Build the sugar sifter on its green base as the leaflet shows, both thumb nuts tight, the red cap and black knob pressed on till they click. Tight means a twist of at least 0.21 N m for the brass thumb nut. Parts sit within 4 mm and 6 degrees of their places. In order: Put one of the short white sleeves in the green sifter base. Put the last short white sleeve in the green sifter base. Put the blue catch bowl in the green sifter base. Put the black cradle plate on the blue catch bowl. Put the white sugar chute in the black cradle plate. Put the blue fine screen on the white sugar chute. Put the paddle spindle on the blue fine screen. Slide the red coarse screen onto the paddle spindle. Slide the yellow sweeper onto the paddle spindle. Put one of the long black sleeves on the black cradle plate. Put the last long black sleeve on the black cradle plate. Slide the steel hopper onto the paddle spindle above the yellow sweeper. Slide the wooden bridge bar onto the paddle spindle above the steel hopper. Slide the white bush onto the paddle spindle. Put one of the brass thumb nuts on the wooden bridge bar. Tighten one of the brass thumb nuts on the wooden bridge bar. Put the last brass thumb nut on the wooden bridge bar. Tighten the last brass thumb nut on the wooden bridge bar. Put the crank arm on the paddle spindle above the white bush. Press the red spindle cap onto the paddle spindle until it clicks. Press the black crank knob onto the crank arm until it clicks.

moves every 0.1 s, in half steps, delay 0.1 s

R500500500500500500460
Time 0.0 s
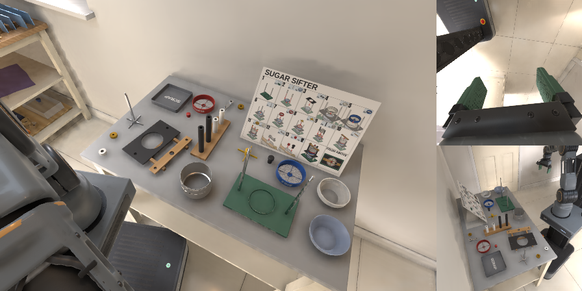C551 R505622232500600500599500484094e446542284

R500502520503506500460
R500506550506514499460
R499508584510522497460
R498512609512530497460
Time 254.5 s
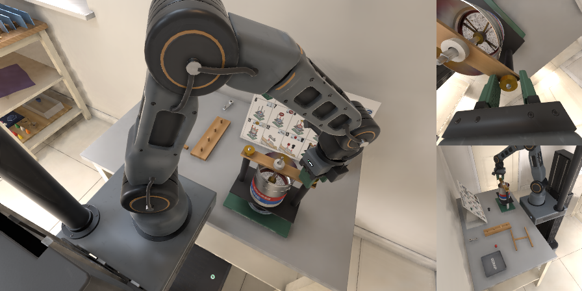C551 R570626324500600500589500546038e497534315

R500500500500436500500
hold
R500500500498498499500
hold
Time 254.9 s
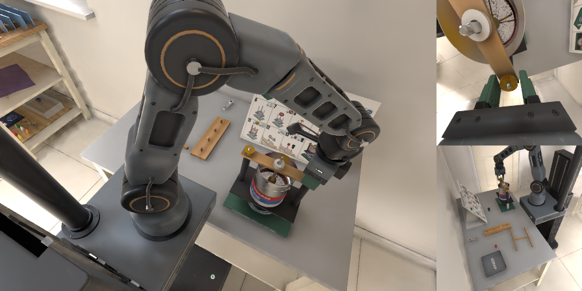C551 R570626324500600500564500577038e498534315

R500498500500500500500
hold
R500500500
R500500500500500500462
hold
R500500500
hold
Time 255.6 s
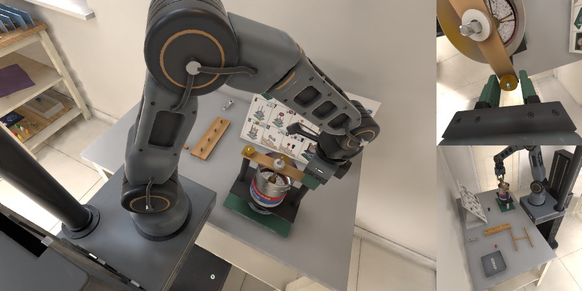C551 R570626324501600499564500577038e497534315

hold
hold
R502500501500508500500
R502500501500550500500
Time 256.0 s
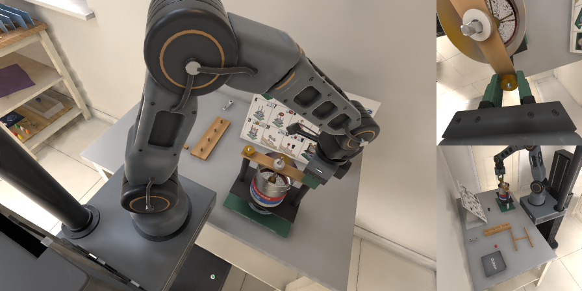C551 R570626324500600499564500577029e497534315

R502500501500592500500
R502500501500612500500
R502500501501616498500
R502500501501616498500
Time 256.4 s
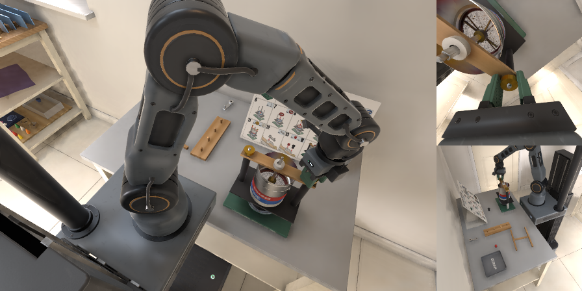C551 R570626324500600499596500529029e497534315

R502500501498614499500
R502500501498616499500
R502500501500610497500
R503500502500582497500
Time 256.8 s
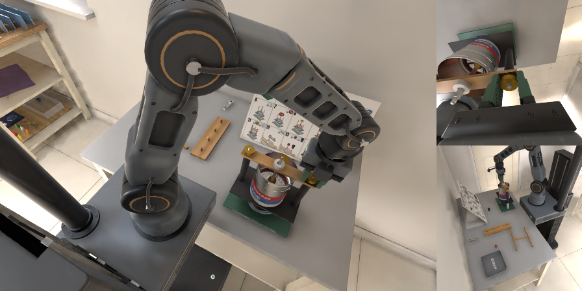C551 R570626324500600499583500444029e498534315

R503500502500550497500
R503500502500538497500
R503500502498536499500
R502500501498534499500
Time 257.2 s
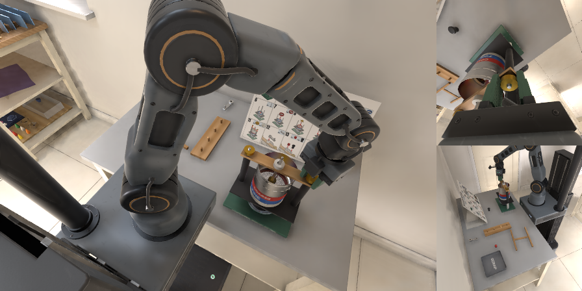C551 R570626324500600500545500410029e498534315

R502500501500534497500
R502500501500536497500
R502500501500536500500
R502500501500534500500
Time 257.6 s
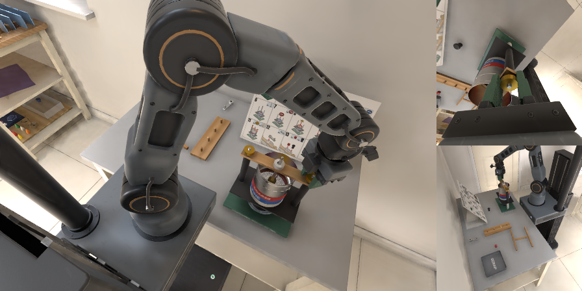C551 R570626324500600500523500403029e497534315

R502500501500534500500
R502500501500536500500
R502500501500536500500
R502500501498536499500
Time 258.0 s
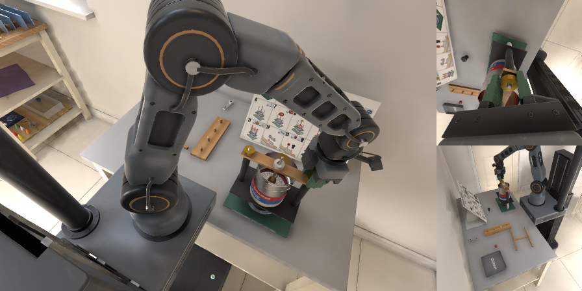C551 R570626324500600500492500400029e497534315

R502500501498536499500
R502500501500534500500
R502500501500534500500
R502500501500536500500
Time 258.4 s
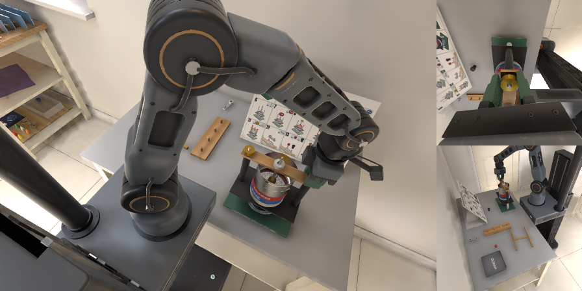C551 R570626324500600500469500405029e497534315

R502500501500536500500
R502500501500536500500
R502500501500534500500
R502500501500526500500
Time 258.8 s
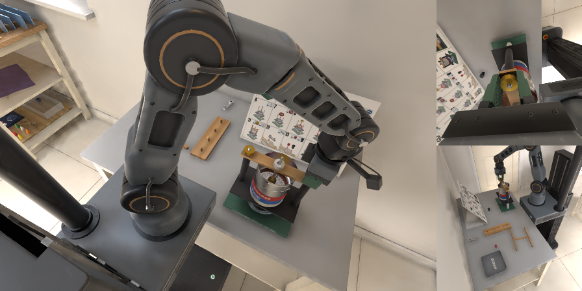C551 R570626324500600500445500416029e497534315

R502500501500518500500
R502500501500514500500
R500500500500500500500
hold
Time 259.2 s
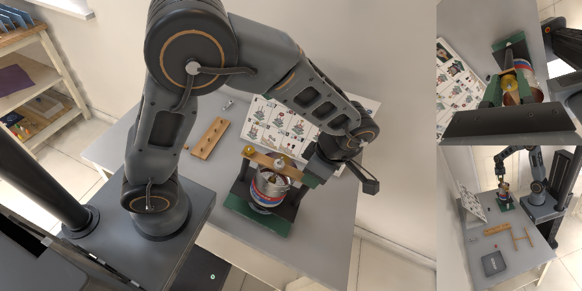C551 R570626324500600500434500425029e497534315

hold
hold
hold
R500500500500498500513
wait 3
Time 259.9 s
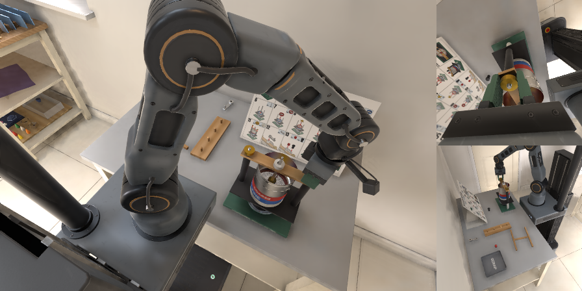C551 R570626324500600500435500424029e497534315

hold
hold
hold
R496482505
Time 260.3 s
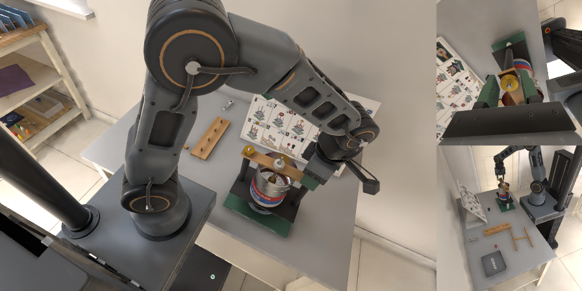C551 R570626324500600500435500424042e497534315

R492456511
R475446536500498500500
R456452569500494500500
R445474594500486500500
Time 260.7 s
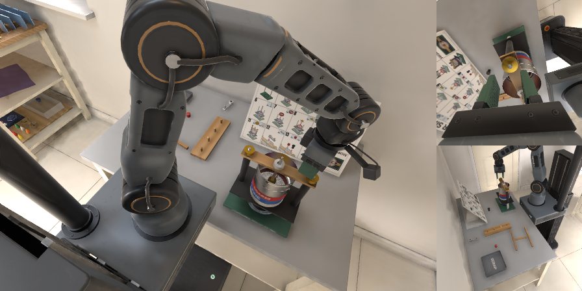C551 R566617330500600500436500423042e492533315

R442498604500474500500
R450526607502464501500
R458544606502458501500
R461556606500454500500
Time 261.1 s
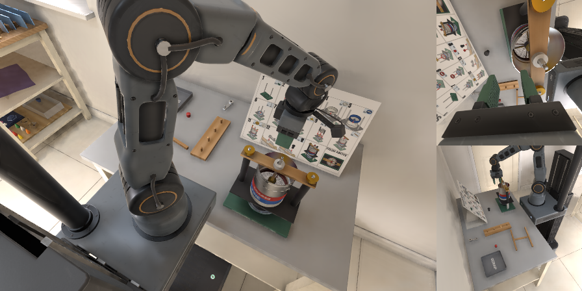C551 R554618353501600500454500411042e486531318

R459558604500452500500
R459558604502452501500
R462558604502452501500
R461558606502452501500
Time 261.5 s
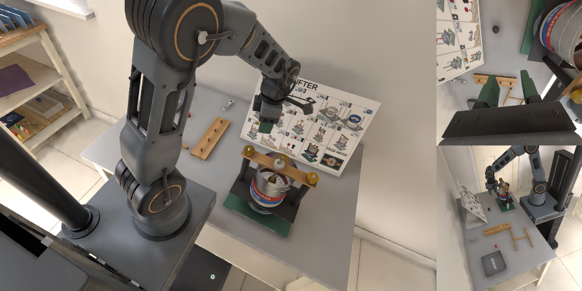C551 R545631376501600499489499401042e492534328

R461556606502452501500
R461558606502452501500
R462558604502452501500
R462558604503452500500
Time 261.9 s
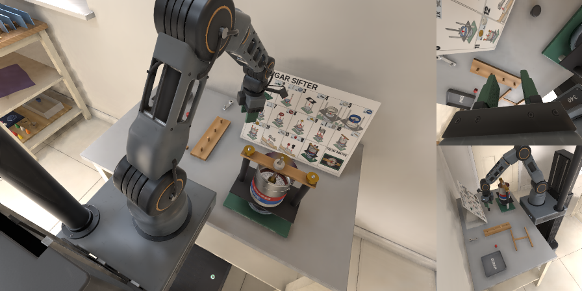C551 R537643400500600499525499403042e497541343

R461558606501452498500
R461560606500452500500
R461560606502452501500
R465560606502454501500
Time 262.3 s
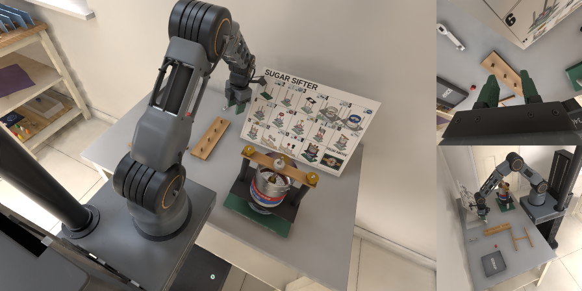C551 R528656423500600499558499419042e498553361

R470558607503460500500
R480558607503468500500
R490558607500476500500
R500548590500486500500
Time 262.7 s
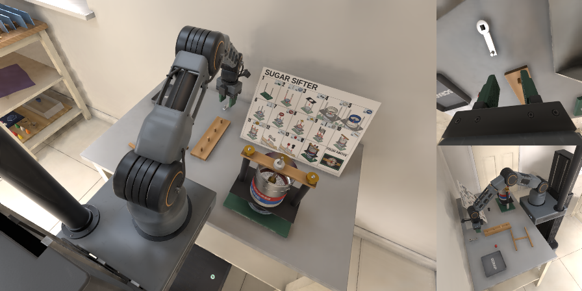C551 R523668446500600500578499438042e498572377

R505536566
R507520538
R504510515503500500500
hold
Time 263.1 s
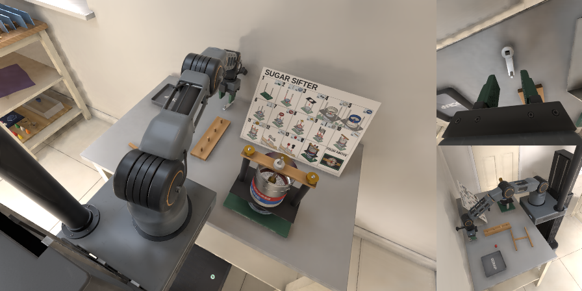C551 R523674459501600499581499441042e498592385

hold
R506528499500500500485
R508552499500502500500
R506556499
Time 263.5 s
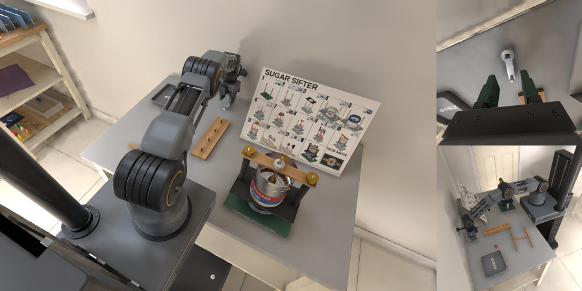C551 R524678459501600500580499441042e498595385

R501544498
R500526500
hold
hold
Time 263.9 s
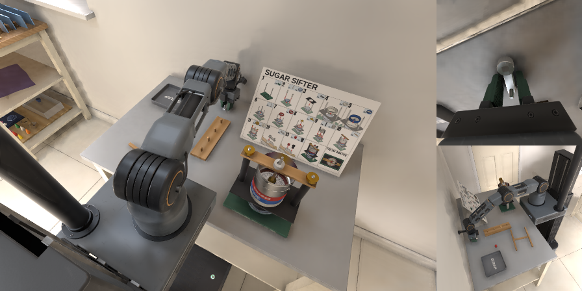C551 R524686459501600500580500440027e499602386

hold
hold
hold
R500500500500500500473
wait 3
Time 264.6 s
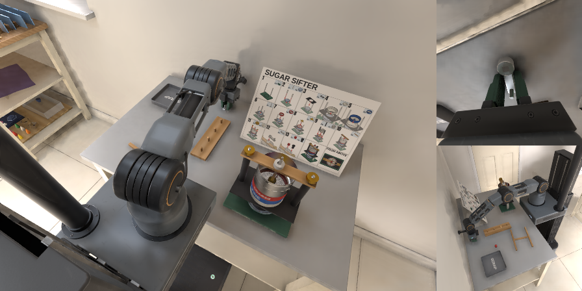C551 R524686459501600500580500440017e499602386

hold
hold
R501486496500498500500
R500462490500496500500
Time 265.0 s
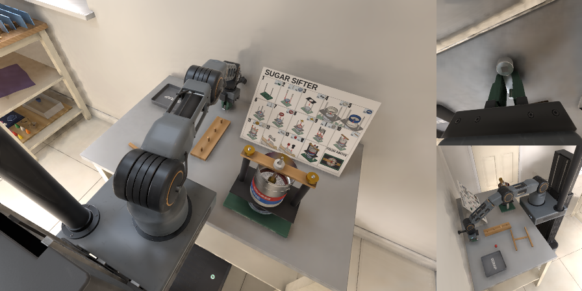C551 R524686459501600500580500440015e499602386

R497452480500492500500
R495464466500486500500
R498470446500478500500
R500460423500470500500
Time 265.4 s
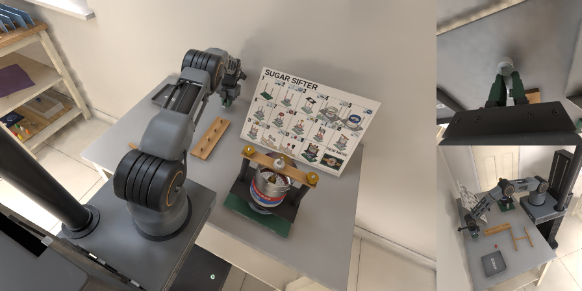C551 R524678453501600501585500448015e498589384

R506450405499462502500
R514446398497458500500
R523444400497458500500
R527444400497458500500
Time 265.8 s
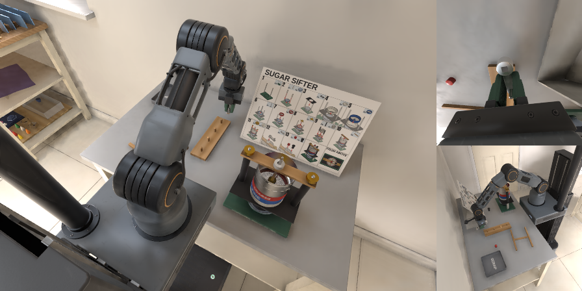C551 R527665429501600501598499478015e499562369

R532444401499458502500
R533442402500460500500
R535442404498460499500
R535442404497458500500
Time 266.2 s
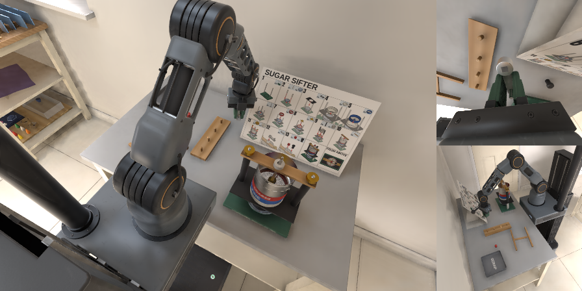C551 R533654410501600501600499506015e500550357

R535442404497458500500
R536442405498460499500
R538442403498460499500
R538442403499460502500
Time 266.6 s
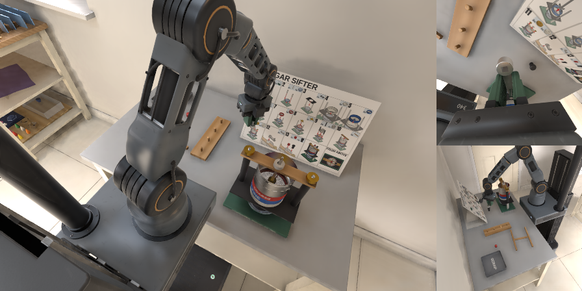C551 R540642389501600501593499536015e497540341

R535442404499460502500
R535442404498458499500
R538442403498458499500
R538442403497460500500
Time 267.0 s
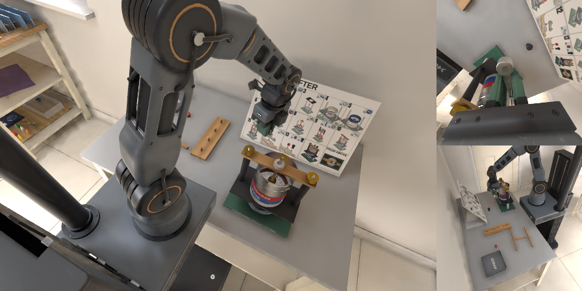C551 R549627364501600501575499567015e490533323

R538442403497460500500
R536442405498460499500
R534448415500464500500
R526460435499472502500
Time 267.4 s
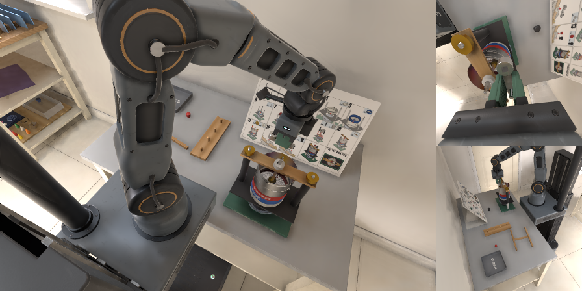C551 R556616344501600501552499585015e484531316

R516474459497482500500
R508488483
hold
R503500500
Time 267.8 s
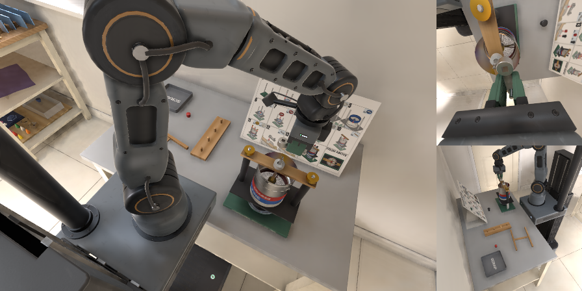C551 R558612338501600500545500589015e483531315

hold
R502502491500502500500
R502506474501504498500
R502510464501506498500
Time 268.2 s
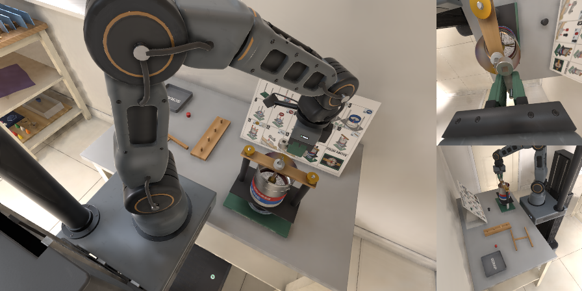C551 R558613337501600500546500589015e483531315

R501512466501504498500
R501510478
R500504493500502500500
hold
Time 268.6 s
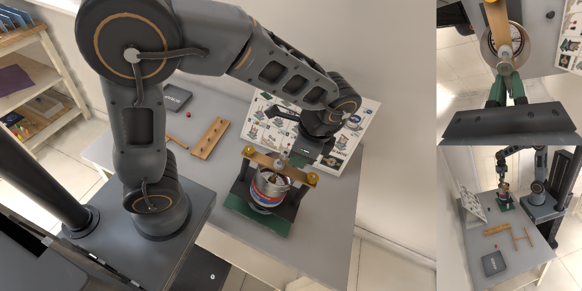C551 R558615330502600501548499588015e482531314

R500500500
hold
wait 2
R497502500
R497506500
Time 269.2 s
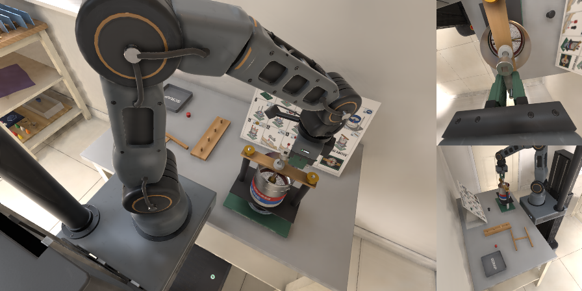C551 R558615330501600501549499587015e482531314

R500508500
R502508501
R500508500
R500510500
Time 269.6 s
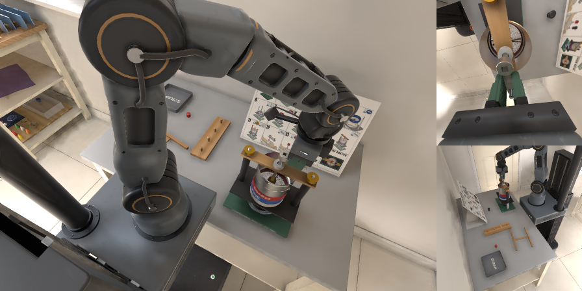C551 R558617331501600501549499587015e483531314

R500510500
R500510500
R500508500
R500508500
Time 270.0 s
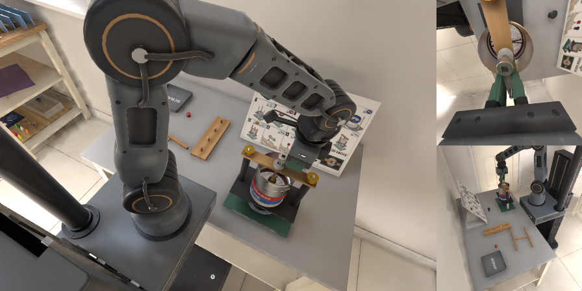C551 R558619331501600501549499587015e484531314

R500508500
R500508500
R500508500498498499500
R500508500
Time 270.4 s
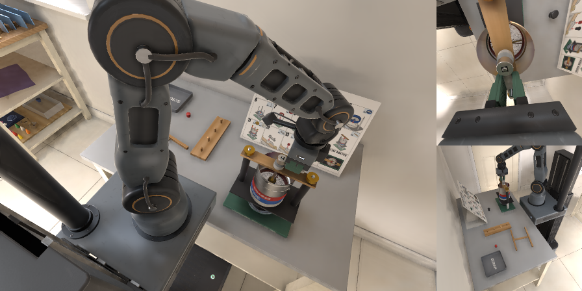C551 R558621331502600500548499588015e485531314

R500508500
R500508500
R500508500
R500508500
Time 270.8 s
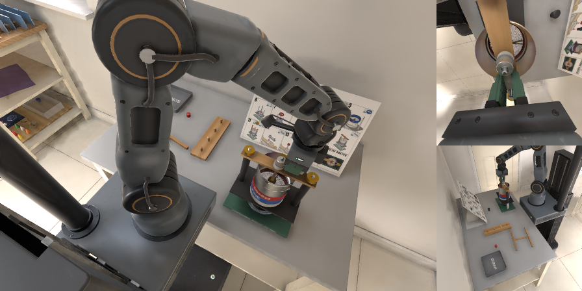C551 R558623331502600500548499588015e486531315

R500500500
hold
hold
hold
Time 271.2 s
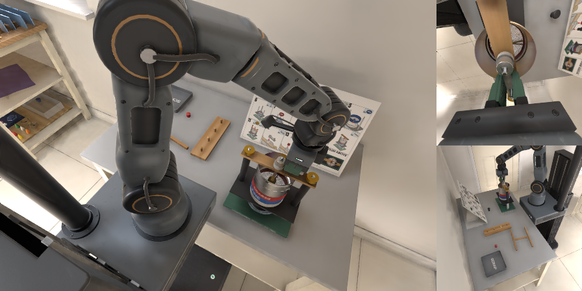C551 R558623331502600500548499588015e486531315

hold
hold
R500500500500500500523
hold
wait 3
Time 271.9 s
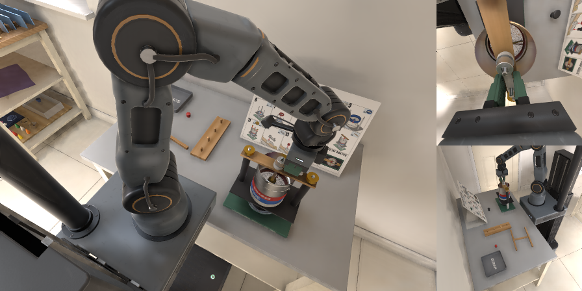C551 R558623331502600500548499588023e486531315

hold
hold
R499482502
R499456502
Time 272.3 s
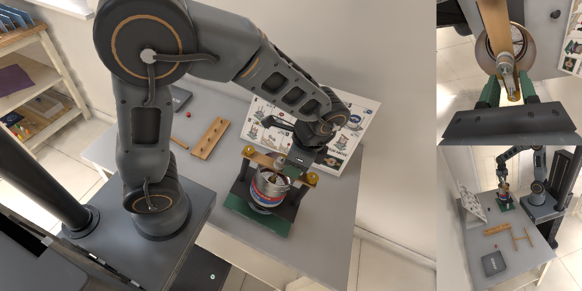C551 R558622331502600500548499588038e485531314

R492452511
R484466525
R473480540500502500500
R460490553500504500500
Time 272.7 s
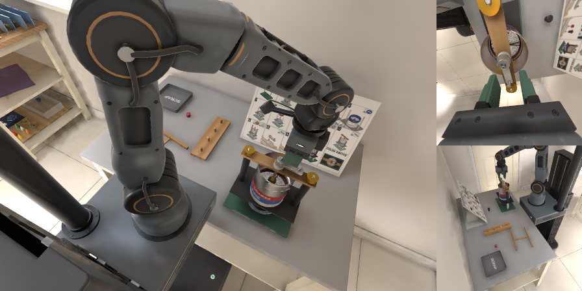C551 R555614335502600500548499588038e480531314

R450504570502512501500
R439520584502522501500
R436532589500528500500
R436542589502532501500
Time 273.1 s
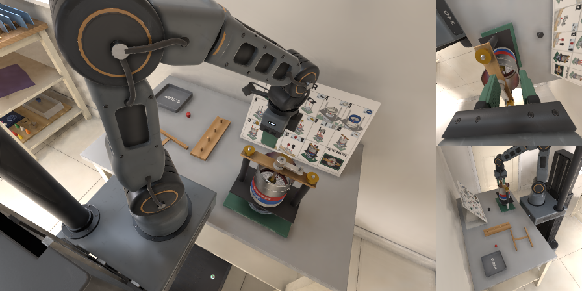C551 R544616351502600500558499581038e476530313

R437550590502536501500
R438554589502540501500
R438556586502540501500
R439558584502540501500
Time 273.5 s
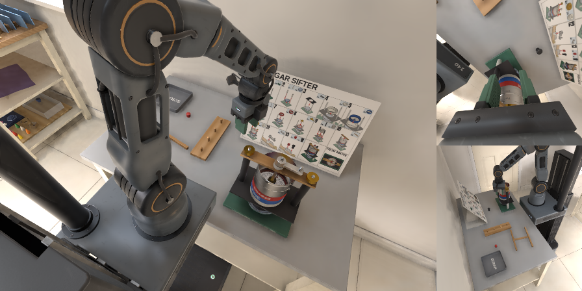C551 R530627371502600500579499562038e480531318

R439558584502540501500
R438558586502540501500
R440558587502540501500
R441556586502538501500
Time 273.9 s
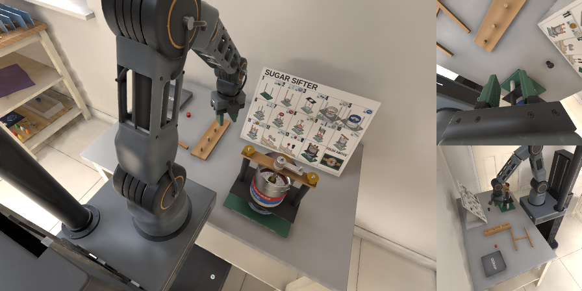C551 R516640390501600499594499535038e485534332

R439556584503538502500
R438558586504540501500
R440558587503540500500
R441558586502540501500
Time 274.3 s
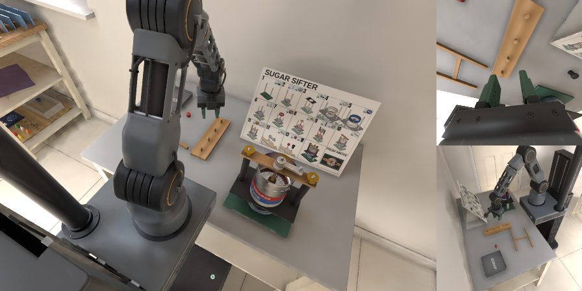C551 R502652409501600500600499506038e485541349

R440558587502540501500
R440558587502540501500
R442556584502538501500
R443554582502538501500
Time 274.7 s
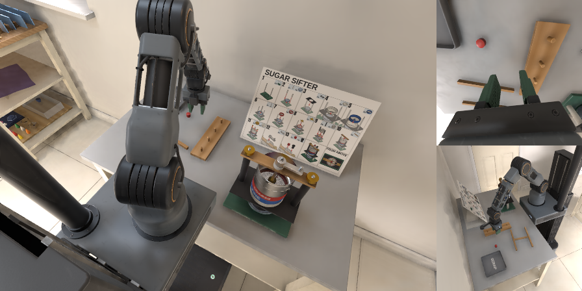C551 R487666430501600500596499472038e480557370

R452546567502532501500
R464536551503524500500
R481520528503514500500
R494508511
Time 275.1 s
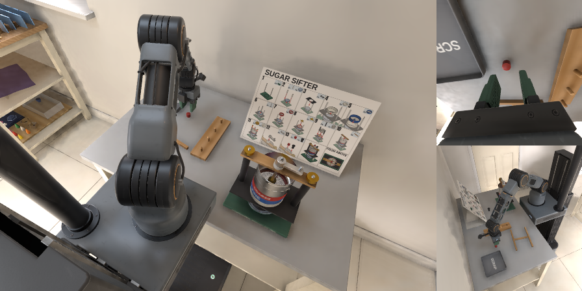C551 R479673441501600500590499455038e476566378

hold
hold
hold
R502526501
R502554501
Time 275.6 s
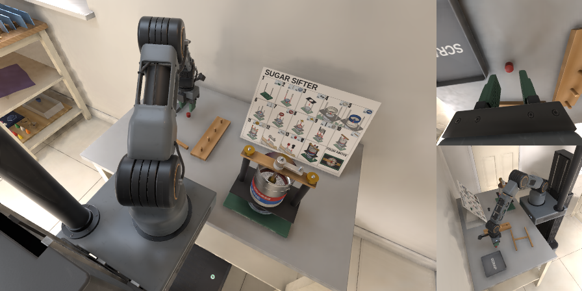C551 R479674442501600501589500455038e476569379

R500558500
R500544500
R500524500
hold
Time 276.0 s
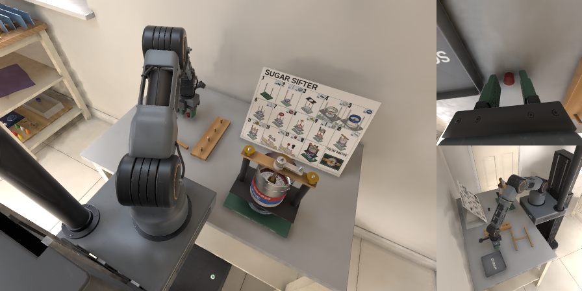C551 R479685442501600501589500455038e476574382

R500500500
hold
R500500500499500502462
hold
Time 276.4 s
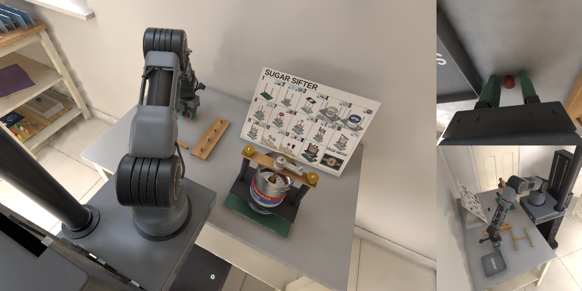C551 R479686442500600501589500455038e476575383

R500500500500500500500
hold
hold
hold
